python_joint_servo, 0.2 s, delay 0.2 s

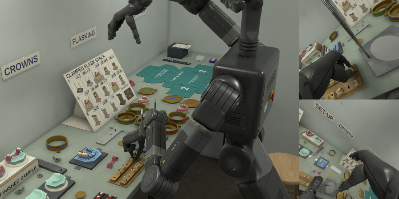R joints 128 4 -83 79 -91 97 -105, 431 73 510, 0 0 -100, 100 0 0, 96, tips 15 -12 123, 21 106 124, 4 106 125, -13 107 122, -28 104 102. L joints 25 28 -55 119 5 -89 59, 387 90 28, 0 0 -100, -100 1 0, 3, tips 15 -34 124, 16 -59 126, 6 -44 71, -10 -40 63, -21 -40 57. Torso joints 383. Base. Camera -288 1313 944, 40 -81 -43, -90 -44 0
right.servo_j([2.226, 0.069, -1.444, 1.372, -1.589, 1.702, -1.841])
right.gripper.move(0.096)
right.move_thumb(0.015, -0.012, 0.123)
right.move_index(0.021, 0.106, 0.124)
right.move_middle(0.004, 0.106, 0.125)
right.move_ring(-0.013, 0.107, 0.122)
right.move_little(-0.028, 0.104, 0.102)
left.servo_j([0.431, 0.497, -0.962, 2.086, 0.094, -1.550, 1.034])
left.gripper.move(0.003)
left.move_thumb(0.015, -0.034, 0.124)
left.move_index(0.016, -0.059, 0.126)
left.move_middle(0.006, -0.044, 0.071)
left.move_ring(-0.010, -0.040, 0.063)
left.move_little(-0.021, -0.040, 0.057)
torso.move(0.383)
base.move(0.000, 0.000, 0.000)

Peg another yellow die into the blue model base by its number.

left.servo_j([0.438, 0.495, -0.957, 2.095, 0.102, -1.566, 1.030])
left.gripper.move(0.000)
left.move_thumb(0.016, -0.045, 0.121)
left.move_index(0.018, -0.047, 0.122)
left.move_middle(0.006, -0.044, 0.067)
left.move_ring(-0.010, -0.040, 0.059)
left.move_little(-0.021, -0.039, 0.053)
